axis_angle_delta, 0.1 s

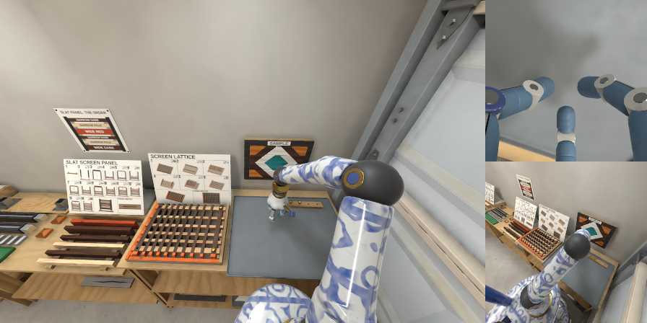R 507 17 74, 0 1 -100, -1 100 1, 25, tips 0 -21 147, 18 10 146, -17 10 147. Base. Camera 27 155 748, 80 3 -60, 4 -100 0

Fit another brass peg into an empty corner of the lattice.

position: 4.4 -5.7 0.0; rotation: -0.72 -0.69 -0.09 0.5; gripper: 2.5; thumb: 0.0 0.0 0.0; index: 0.0 0.0 0.0; middle: 0.0 0.0 0.0
base: 0.0 0.0 0.0
